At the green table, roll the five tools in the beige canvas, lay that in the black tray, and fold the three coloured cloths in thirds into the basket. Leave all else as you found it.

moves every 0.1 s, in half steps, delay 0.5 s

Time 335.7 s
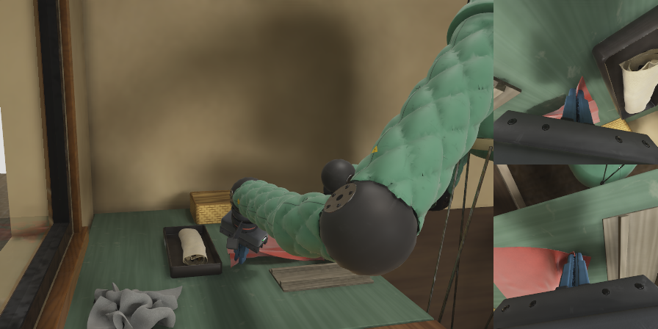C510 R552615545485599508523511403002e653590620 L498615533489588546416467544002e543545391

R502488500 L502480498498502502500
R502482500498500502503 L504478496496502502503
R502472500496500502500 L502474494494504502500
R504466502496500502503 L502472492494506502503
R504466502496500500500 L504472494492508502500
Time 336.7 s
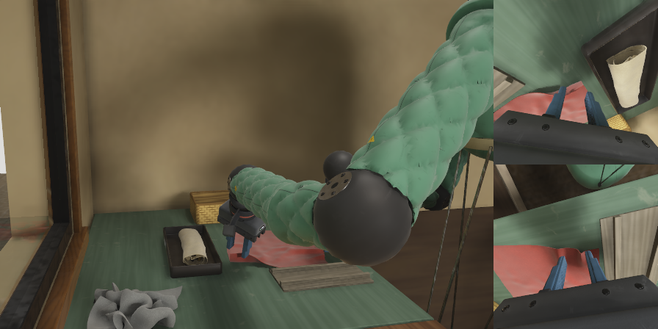C510 R553609545485599505524508403036e653590621 L497607531489590542419468549036e540540389

R500492508 L497492516488518505500
R502492508498502500500 L497492516488520505500
R502494508498504498500 L497490520488522503500
R502494508496504498503 L497492520488520503504
R502494508496504500500 L495492520488520505500
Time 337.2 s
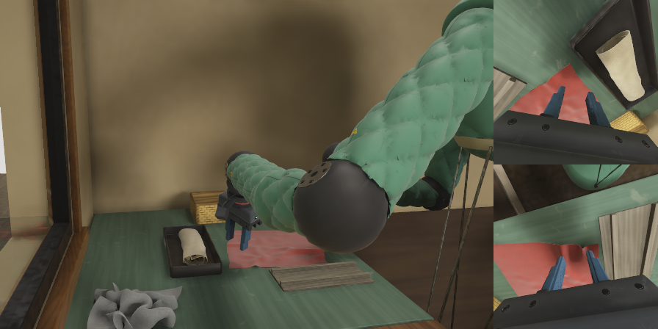C510 R553605547486599502522505402044e654590621 L495603533492594533430471565043e534539395

R502494510498504500503 L497492520488522503503
R501494512498504500500 L495492524486526503500
R499496514498506500500 L493492528484530503500
R499498514496506500500 L493496530484530503500
R501500512498506500504 L493498526484528501504
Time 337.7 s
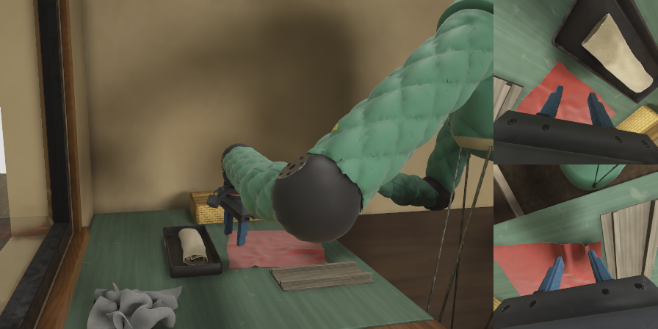C510 R553604548487599499519502402047e655590621 L494602538494597524444477579047e527539403

R501500512498506498500 L495504522486524501500
R500504510 L497506520488522499500
R500506508498504498500 L497510518490520498500
R500508510500504496500 L497512518490520498500
R500510510500504496500 L497516518490518500500
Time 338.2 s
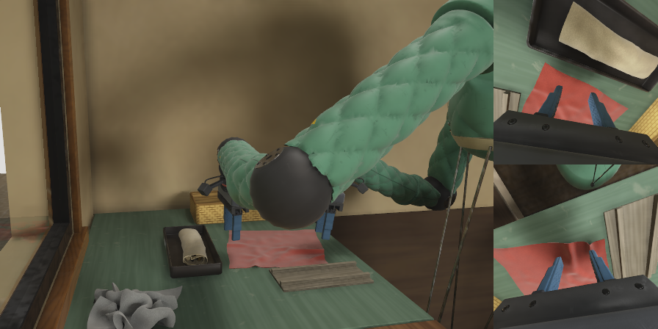C510 R552604552487599498514500401054e657590622 L492602545497599512466488593054e520538416

R498512508500504498503 L499514516492514500500
R500508506 L500510510494510500500
R502500502500502500500 L500500504498504500500
hold
hold
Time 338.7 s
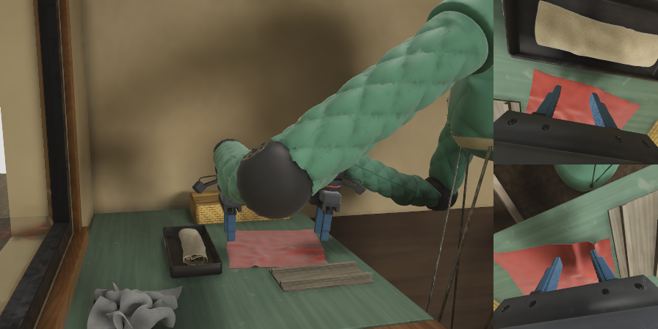C510 R551606554490599498510499401054e657590621 L490605550499600503484497599054e515537425

hold
hold
R502498502
hold
hold
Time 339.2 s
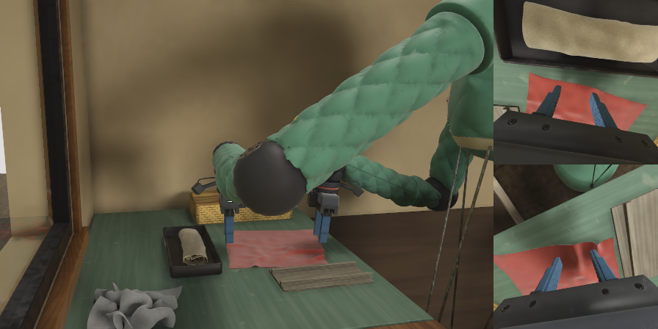C510 R551607555490599498508498400054e658590621 L490607551500600500488500599054e515538428

hold
R502508500500502496497 L508508498
R502518498502504492500 L512520495500502500500
R500520498502504490500 L514524495
R500520498502504492500 L512522495
R500518500502504494500 L510520498
R502518502502502494500 L508518498
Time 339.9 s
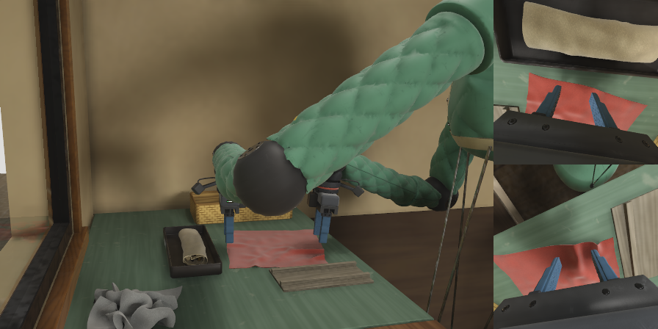C510 R551607555490600498508498400057e658591621 L490607551500600500488500599054e515538428

R502516502502502494500 L506516500
R502514500 L504514500
R502510500
L502500500
hold
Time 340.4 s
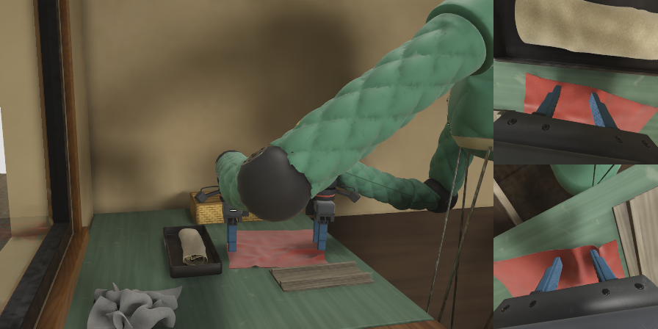C510 R551613554498600499505500400054e656591618 L492613550500600500489500599054e517540427

hold
R502500500 L502498500
R502504500 L502504502
R502506500 L502508502
R502508502 L502508502
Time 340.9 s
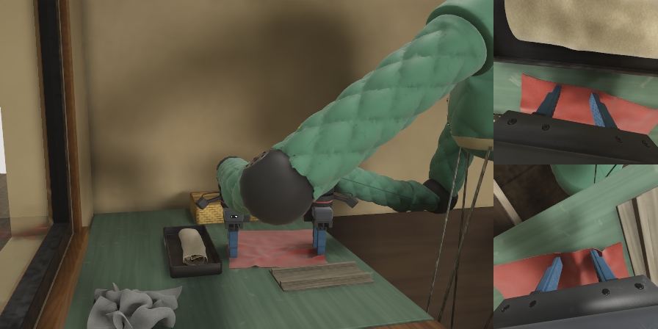C510 R551616554500600500504500400054e656592617 L492616549500600500489500599054e517541427

hold
hold
R502506502 L502506500
hold
hold
hold
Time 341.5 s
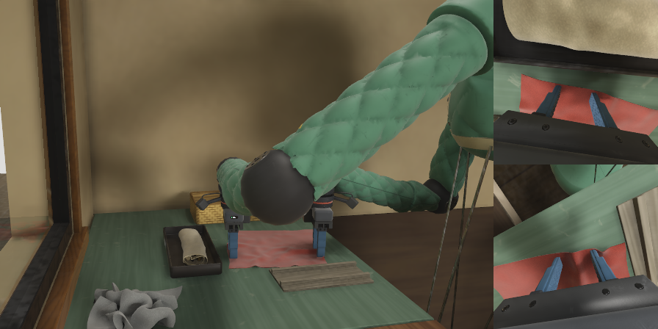C510 R551617554500600500504500400054e656591617 L492617549500600500489500599054e517541428

R502506502500500500496 L502504500500500500496
hold
R502504502500500500496 L502504502500502500496
hold
R502504500500500500496 L504504500500500500497
R502506500
hold
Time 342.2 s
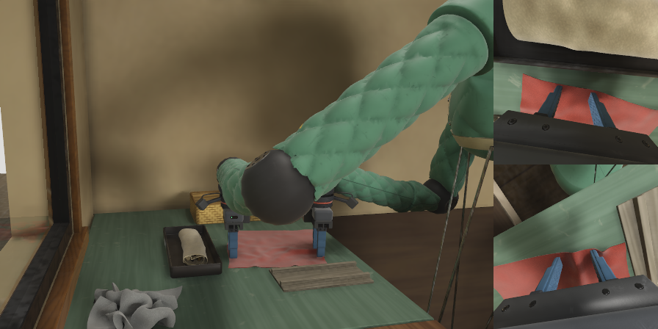C510 R551617554500600500504500400054e656592617 L492617549500600500489500599050e517541428

hold
L504506500
R502504500
L504506500500500500503
hold
R502506502 L504504500
L504504500500500500497
L504506500
hold
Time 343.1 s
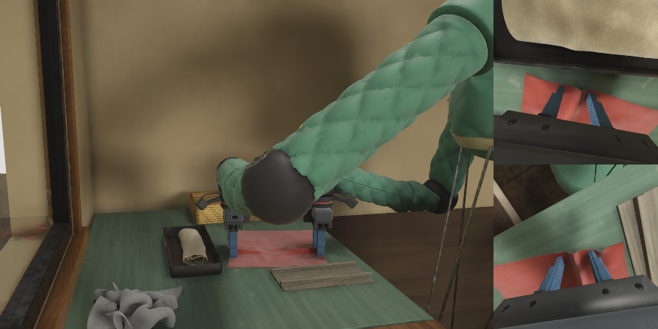C510 R551617554500600500504500400046e655592617 L492617549500600500489500599044e517541428

hold
hold
hold
hold
L504506500500500498503
